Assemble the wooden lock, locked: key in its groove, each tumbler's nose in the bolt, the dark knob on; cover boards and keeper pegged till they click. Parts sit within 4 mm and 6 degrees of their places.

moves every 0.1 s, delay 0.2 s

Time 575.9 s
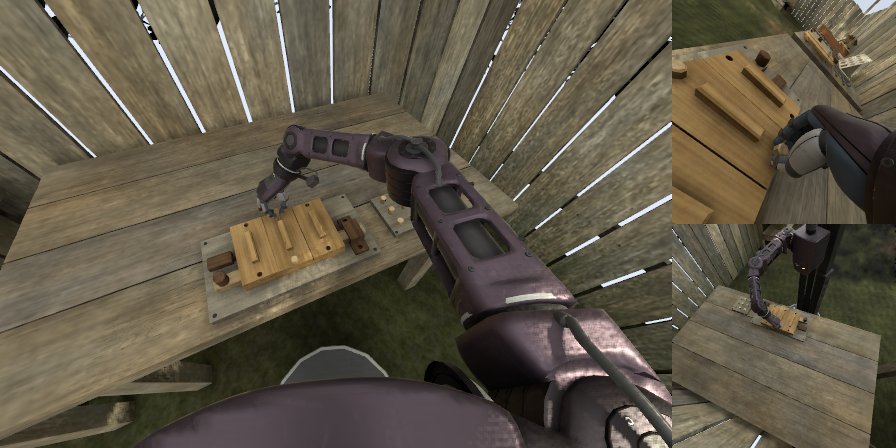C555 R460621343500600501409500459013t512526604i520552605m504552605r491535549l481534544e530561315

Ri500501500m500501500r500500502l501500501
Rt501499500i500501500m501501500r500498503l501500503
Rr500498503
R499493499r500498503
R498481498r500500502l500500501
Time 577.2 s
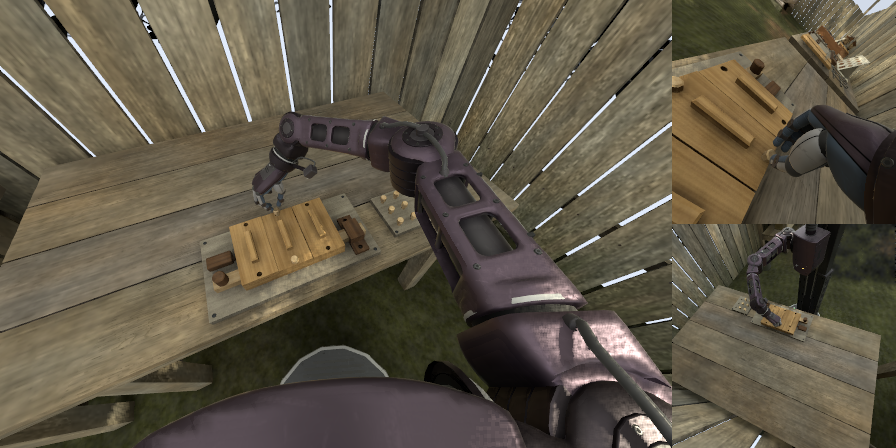C555 R460613343500600501409500459009t513528604i520549606m505550605r492534555l482533550e531556315

R500504499t500504500m500495500
R500508499t500504500m500496500
R499512499t500504500
R499513499m500499500
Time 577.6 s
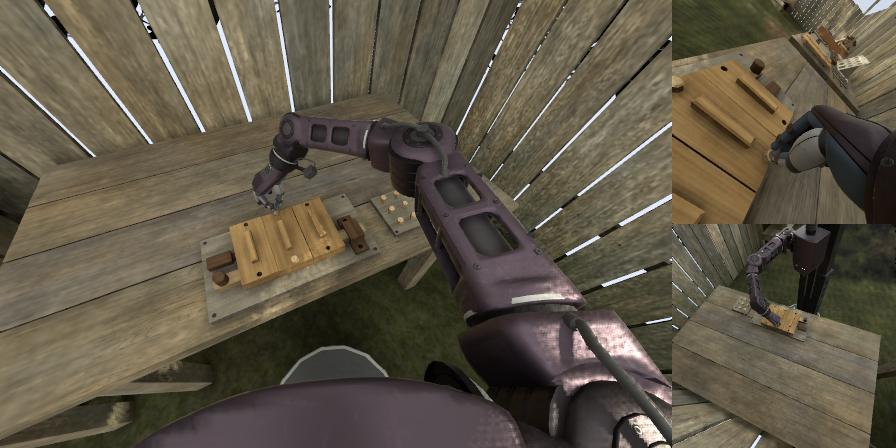C555 R460614343500600501409500459000t513532604i520543606m505544605r492534555l482533550e531556315

R500515499t500505498i499495498m500498499
R499518499t501508497i498494498m500498499r500500498l501500499
R499517499l501500498
Rr500500497
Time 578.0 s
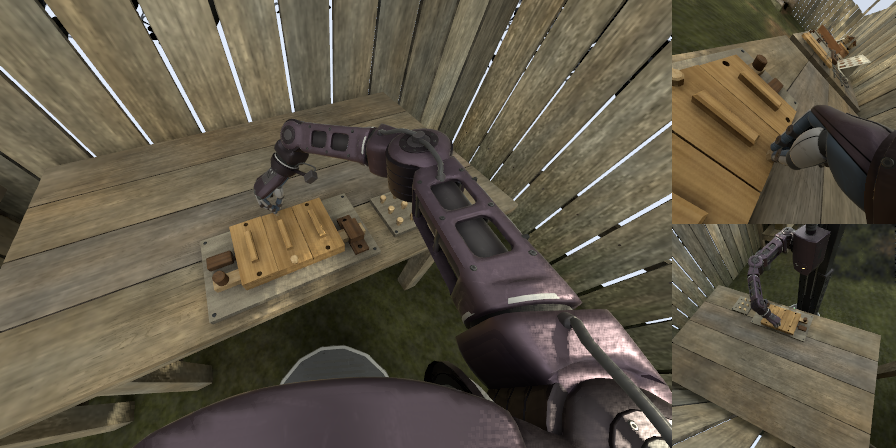C555 R460617343500600501409500459000t512533605i520541605m505541604r492534555l482533550e530559315

Rl500500498
hold
hold
R503501500499501500500r500501499l500501499
R509488501t501507498
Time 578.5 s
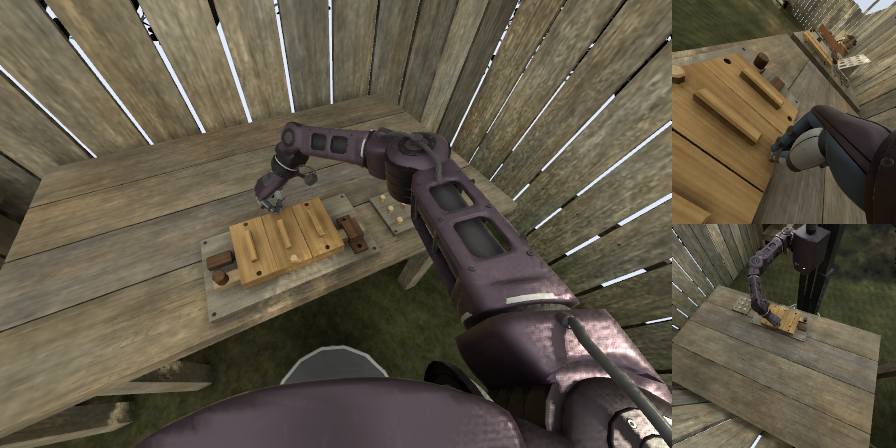C555 R459618344499600502409500459000t512533604i520540605m505540603r492534552l482533547e529560316

R526480501499504500500t501501499i500502500m500504501r500501500l500500501e534480503
R543479500499507500500t500492500i501512502m500512501r500500502e548477502
R555487499499509500500t500486500i501518501m500517501r500499504
R558495500500509500500t501486501i501518501m500515501r500499503l500500501
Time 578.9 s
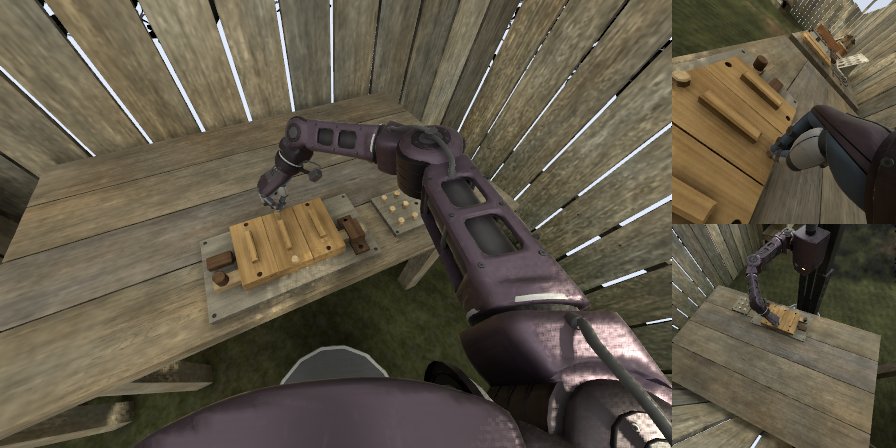C555 R464614343500600501408500461000t512534604i520540605m505541604r492534552l482534546e537556315

R557498501500509500500m500509500r500500502l500500501
R556499501500509500500t500496500i500507499l500500501
R557500500499509499500l500500501e548493483
R557500500499509499500l500500501e546493480
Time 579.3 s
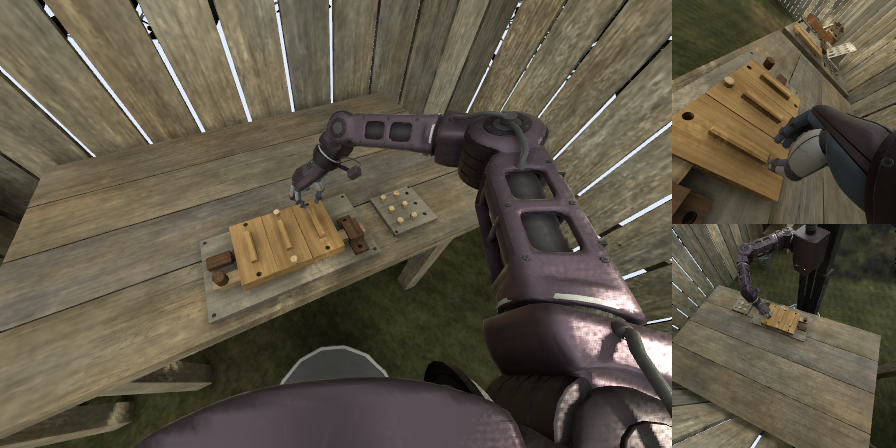C555 R486611343499600501404500473025t513520605i520557606m505558605r492534555l482533548e558552313

R557499500500509499500e543496479
R556500500500509500500e540498477
R557500501500509500500l501500501
R557500501500509500500
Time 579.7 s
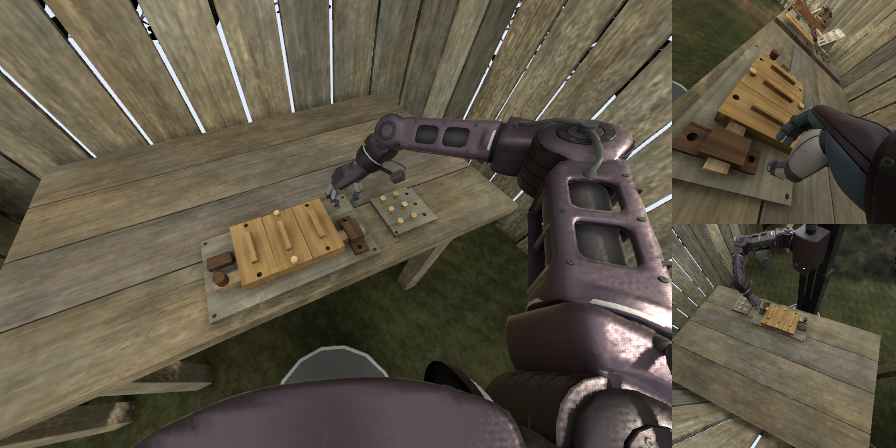C555 R508612344500600501401500485028t512519604i520560606m506559605r492534556l482533549e577551306

R557499501500509499500
R557501500500509499500e528502475
R556503501500509499500e524501476
R553507501500509500500
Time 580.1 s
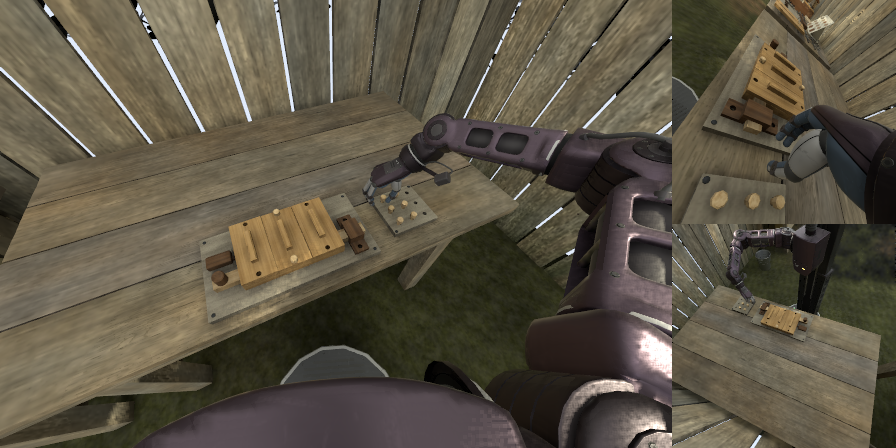C555 R531611344499600501400500497028t512519604i520560606m506559605r492534556l482533550e591550295

R540516500499506500500
R524520500500504500500
R510516500500502499500
hold
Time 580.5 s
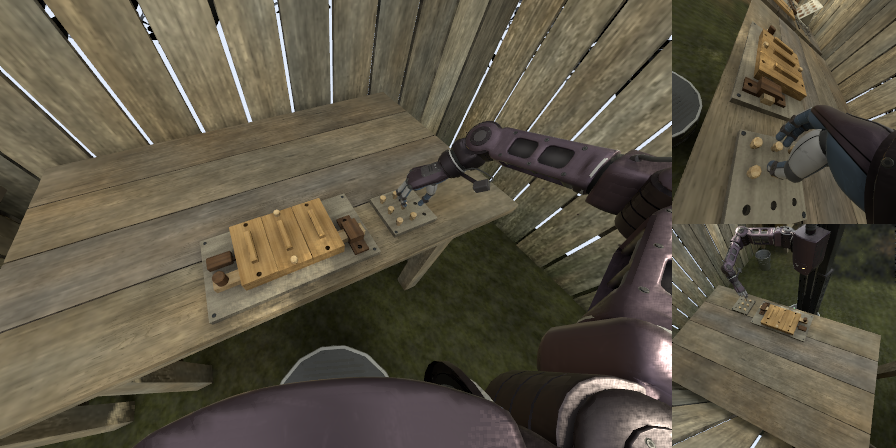C555 R551615345499600501400499509028t512519604i520560606m506559605r492534556l482533550e599553287

hold
hold
hold
hold
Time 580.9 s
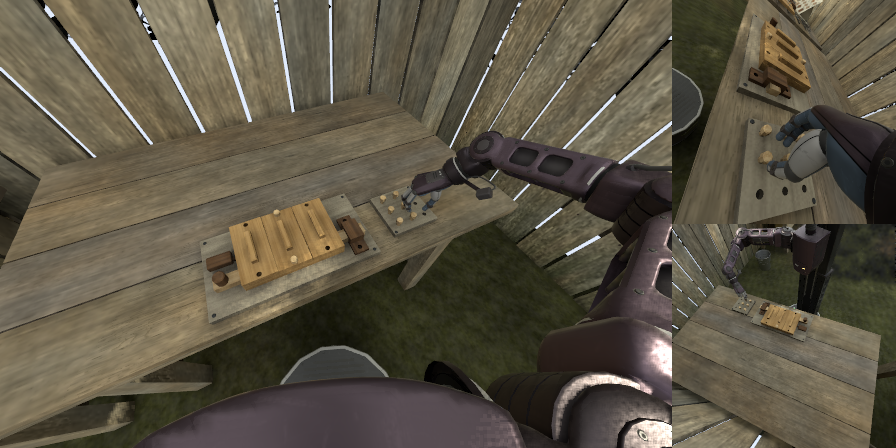C555 R554619345500600501401500510028t512519604i520560606m506559605r492534556l482533550e600555286

R498508500t500502500i500497500m500499500
R498517500t500505499i499496499m500498499r500500498l500500498
R499522499499500500500t500502500i500498500m500499500r500500499l500499500
R499520499t500504500i500498500m500498500r500500498l500500499
R499513499t500499500m500500501r500500501l500500501
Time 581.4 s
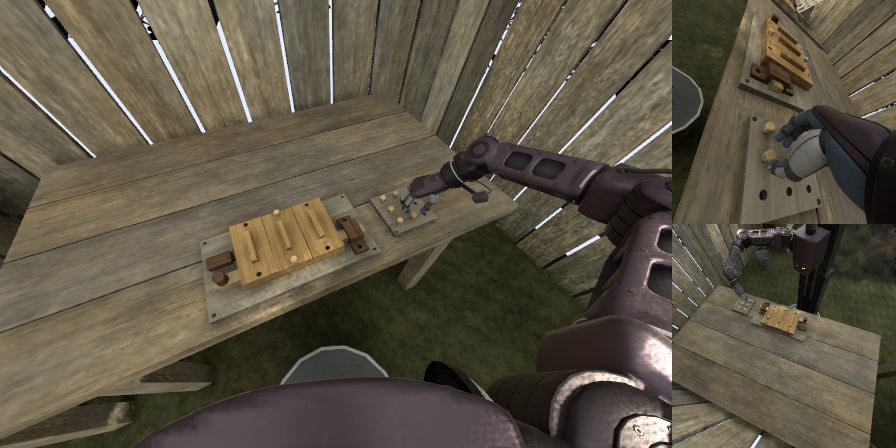C555 R554623345500600501401500510023t512522604i520557605m506558605r492534555l482533549e599556287

Rt500503500i500497500m500498500r500500499l500500499
Rt500499500i500500499m500499500r500500501l500500501
Rt500503501i500494500m500495500r500500501
Rt500503500i500495500
Rt500504500i500496500m500495500
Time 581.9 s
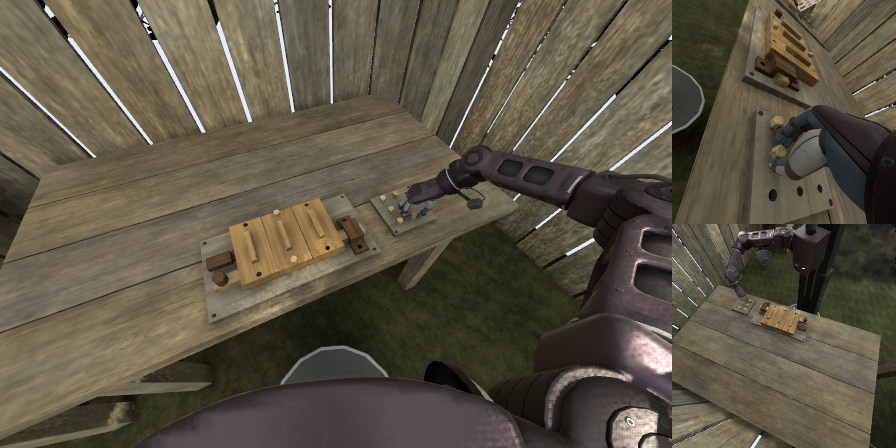C555 R554627345500600500401500510020t513524604i520555605m506557605r492534554l482533549e598559288

Rt500505500i500495500m500495500
Rt500501500m500495500
Rt500504499i499498499m500498499r500500499l500500499
R499498499r500500498l500500498
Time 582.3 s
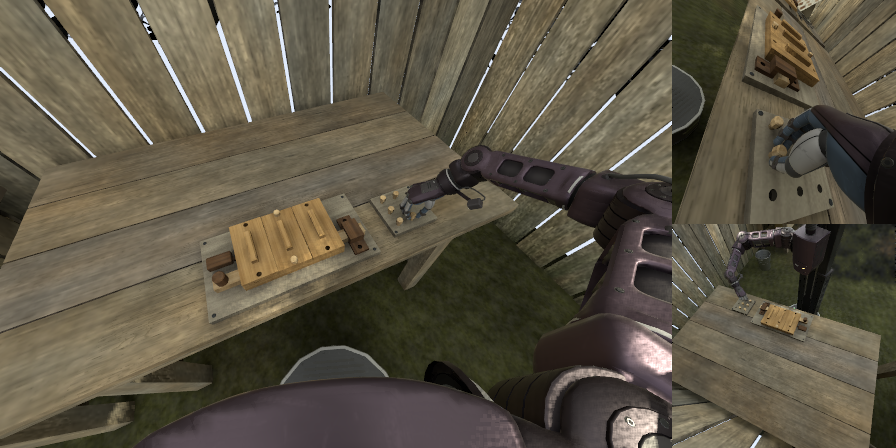C555 R554627345500600500401500510013t513526605i520551605m506552606r492534555l482533550e598559288

R499491500t501508498i499497499m500497499
R499481500r500500497l501500498e502489499
R498467499l501501498e505483495
R495458496500499500500e505481493
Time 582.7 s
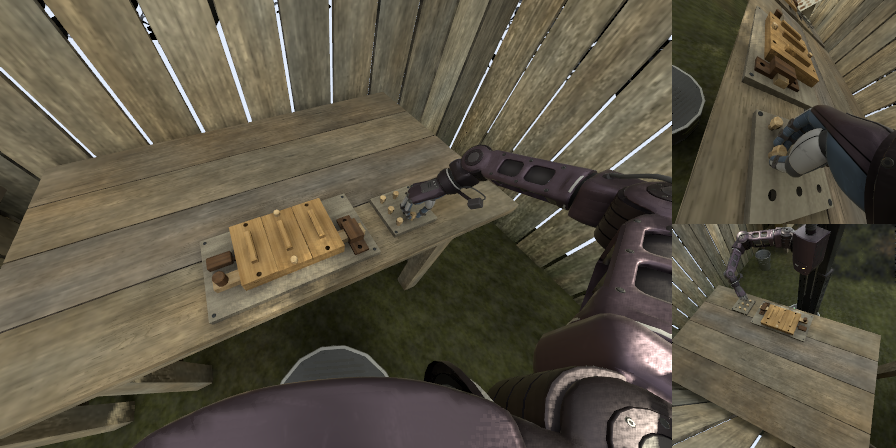C555 R554626345500600500401500510012t513526605i520550605m506552605r492534554l482533549e598558288

R483458491500496500500e503482496
R470465485500492500500
R457479480500489500500
R452491477500488500500
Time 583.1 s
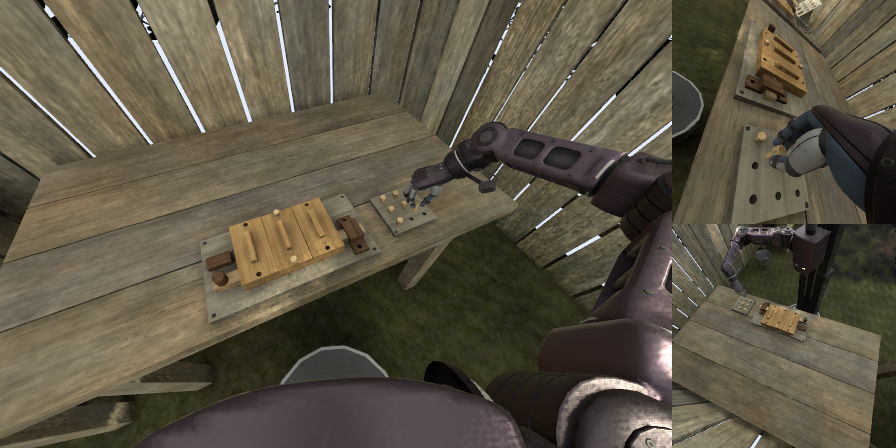C555 R552612344500600500400500509011t513526605i520549606m506551606r492534552l483534547e600551286

R449498475500487500500e488496514
R448499475500487500500e484494517
R448499475500487500500e481495519
R448500475500487500500e477496521
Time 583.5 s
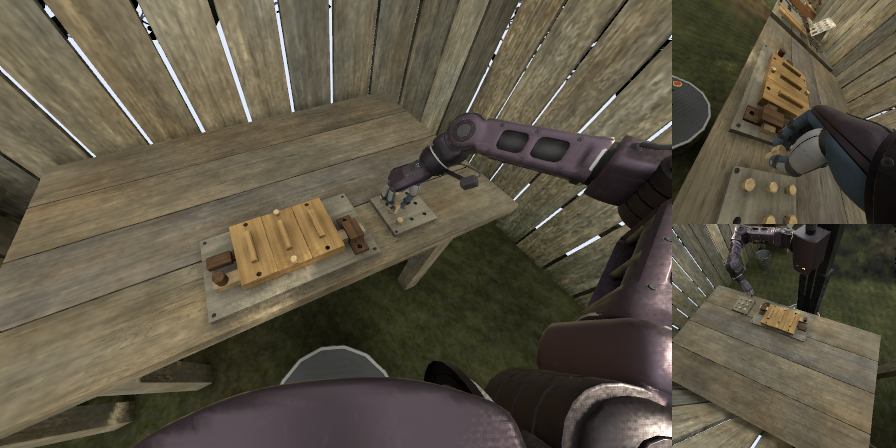C555 R534607336500600500400500493011t513526605i520549606m506551606r492534552l483534547e597548290

R449500475500488501500e474497522
R450500475499488501500e472498522
R450502475499488500500e468500523
R452507477500488500500e466500522
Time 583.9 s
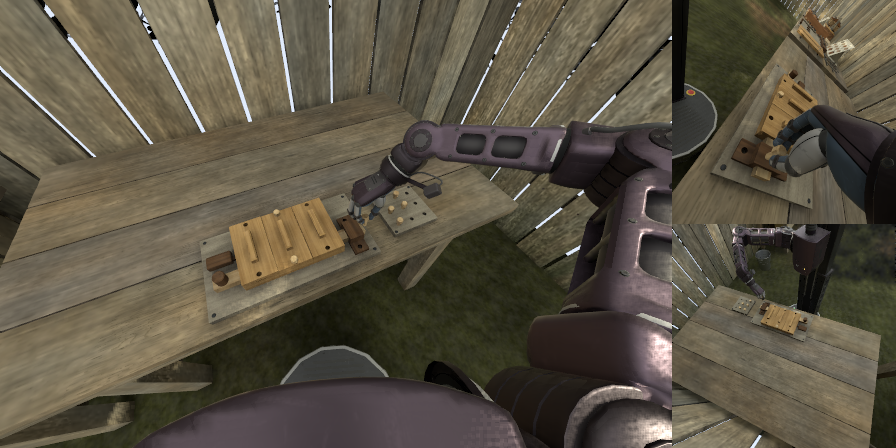C555 R514607326501600500403501475011t513526605i520549606m506551606r492534552l483534547e588546298

R464515482500491500500
R478520489500494501500
R490516495
hold
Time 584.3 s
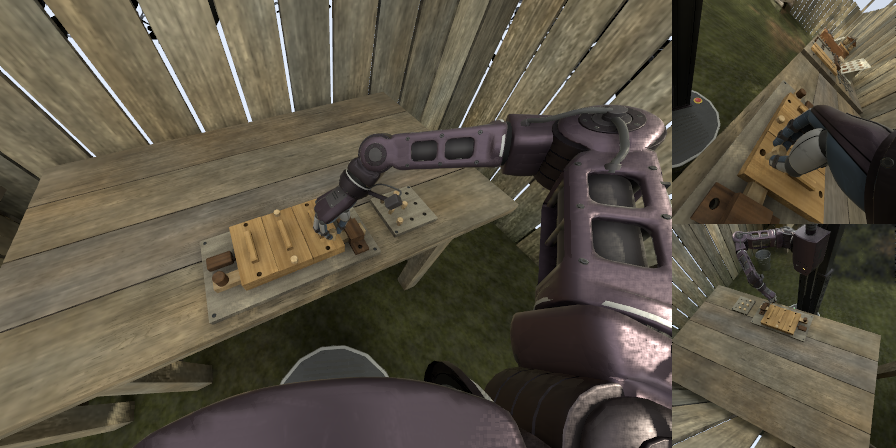C555 R497609318501600500408501461011t513526605i520549606m506551606r492534552l483534547e576546306

Rt500506499i500497499m499496498r500501499l500500499
hold
hold
R499503499
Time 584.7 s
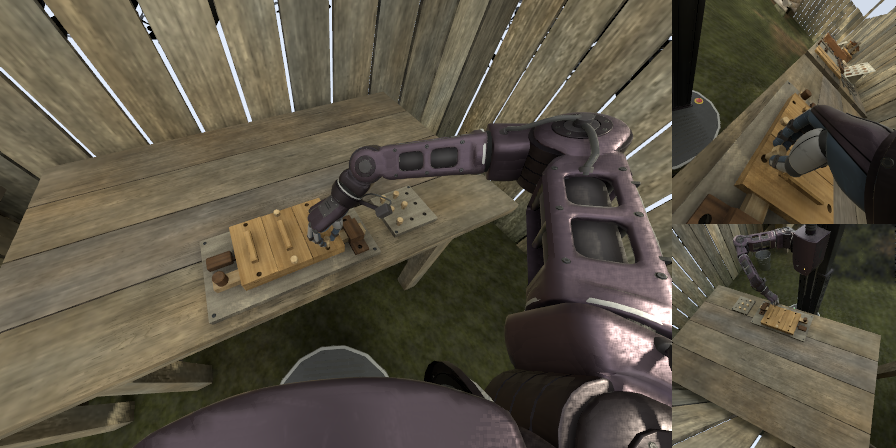C555 R494614317500600500409500459011t513526605i520549606m506551606r492534552l483534547e573549308

R499507499501501500500
R499509499
R499508499
hold
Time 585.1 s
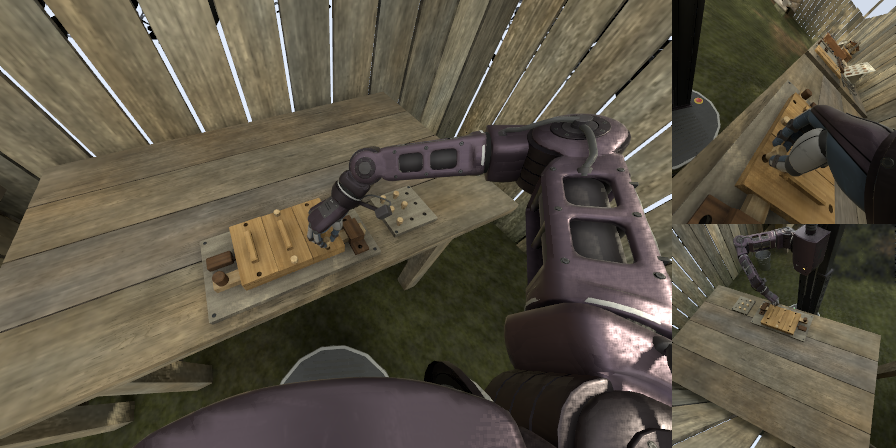C555 R494615317500600500409500459011t513526605i520549605m505550605r492535551l482534546e573550308

hold
R499500499
hold
hold
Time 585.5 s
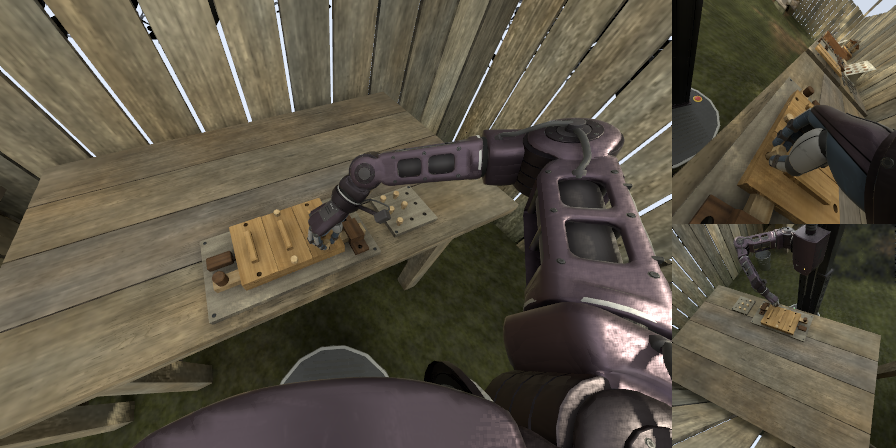C555 R494617317500600501409500460011t513526605i520549605m505550605r492535551l482534546e573551308

R501502500t500511497i499496499m500495498
R502505500t500516495i498493498m500493497r500500499l500500499
R502508500t501518493i498492497m500492496r500500498
R501509500t501518493i498491497m500491496l500500498
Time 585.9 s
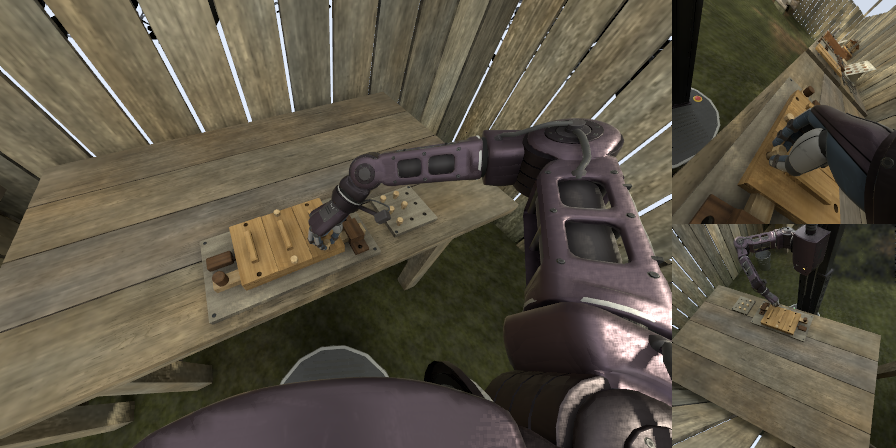C555 R495617317500600501409500460010t512527605i520549606m505550605r492535551l482534546e573551308

R500508500500500499500t502520492i498490496m500490495r499500498
Rt502522492i498489496m500489495
Rt503522491r500501498l500501499
hold
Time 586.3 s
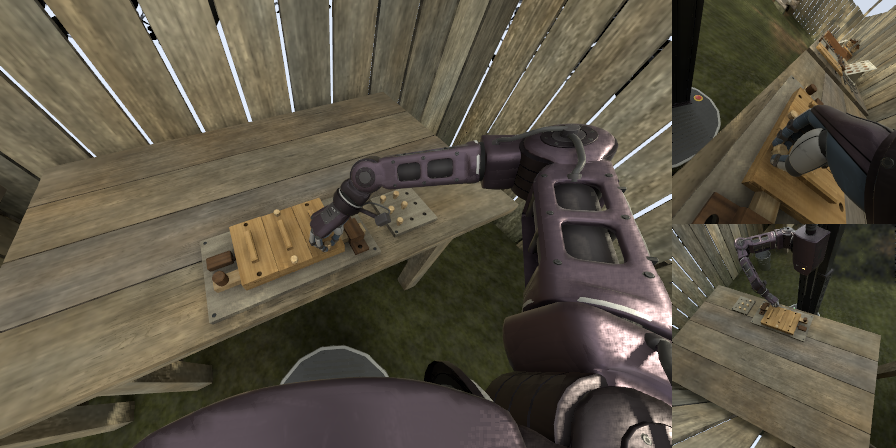C555 R495620317500600500409500460009t512528604i520548605m505550605r492535549l482534544e573553308

Rr500501499
Rt501512496i498495498m499494498
Rt499500500i499500500m500499500r500499501l500499501
Rt500498500i500502500m500502500r500499501
Rt500496500i500504500m500504500
Rt500494500i500508500m500506500r500500502l500500501
Ri500508499m500506500r500499503l501499503
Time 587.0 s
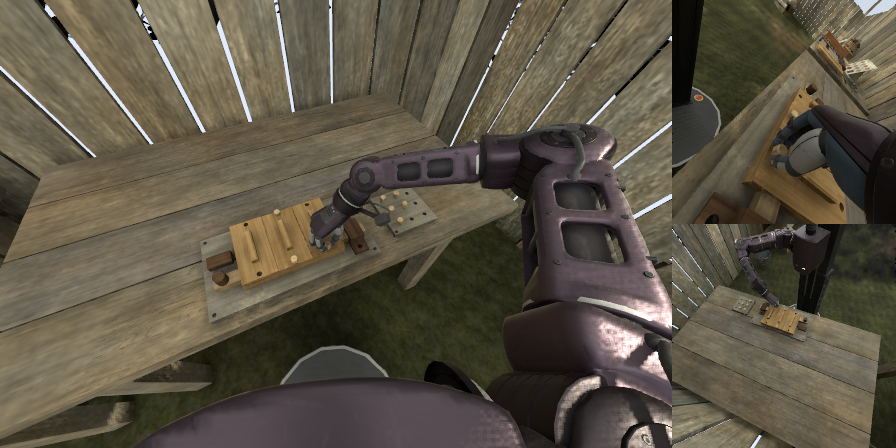C555 R495620317500600501409500460011t512527605i521549606m506552605r492535548l482534544e573552308

Rt501497500i499506499m500503500
R499499499t501500500i499502500l500500502
Ri499500500m500499500r500500502l500500501
Ri500499500l500500501
